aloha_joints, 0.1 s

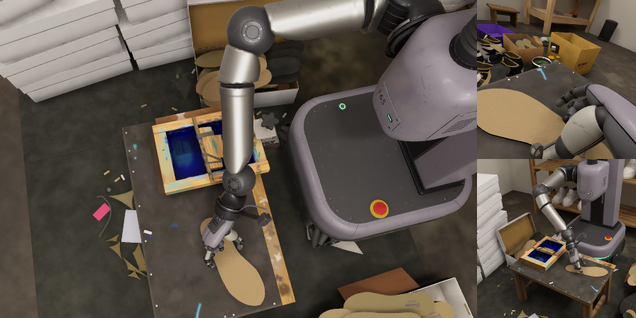R joints 86 9 53 87 19 19 -48, 472 172 303, -17 52 -84, 95 32 0, 41, tips 11 3 102, 13 76 102, 5 36 62, -9 34 55. Torso joints 284. Camera 501 256 1259, -11 -30 -95, -97 24 4
[1.497, 0.162, 0.928, 1.510, 0.332, 0.338, -0.837, 0.51, 0.011, 0.003, 0.102, 0.013, 0.076, 0.102, 0.005, 0.036, 0.062, -0.009, 0.034, 0.055, 0.284]

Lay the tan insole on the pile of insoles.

[1.497, 0.162, 0.928, 1.510, 0.331, 0.339, -0.837, 0.55, 0.011, 0.000, 0.102, 0.013, 0.078, 0.102, 0.005, 0.037, 0.063, -0.009, 0.034, 0.056, 0.284]
